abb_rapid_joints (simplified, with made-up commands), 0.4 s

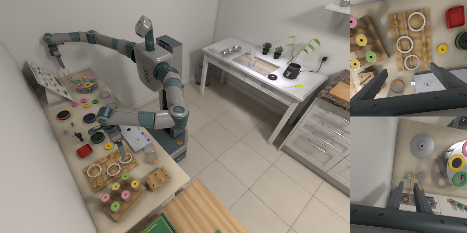R joints 97 72 -90 57 -92 96 -16, 548 -759 142, 0 0 -100, -1 100 0, 30. L joints 103 61 -94 101 -82 96 -139, 581 403 178, 0 0 -100, 0 -100 0, 128. Torso joints 683. Base. Camera 705 1057 1048, -44 -53 -72, -77 64 0
T_ROB_R: MoveAbsJ [96.6,72.3,-90.1,56.8,-91.5,96.3,-15.9], v10, fine, tool0;
T_ROB_R: g_MoveTo 30.4;
T_ROB_L: MoveAbsJ [103.1,60.8,-94.2,101.3,-82.4,95.8,-139.3], v10, fine, tool0;
T_ROB_L: g_MoveTo 128.0;
Set_torso [683.4];
Set_base [0.0,0.0,0.0];

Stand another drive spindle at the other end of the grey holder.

T_ROB_R: MoveAbsJ [90.4,72.8,-90.5,57.4,-89.6,89.9,-15.7], v150, fine, tool0;
Set_base [-0.1,0.0,0.0];
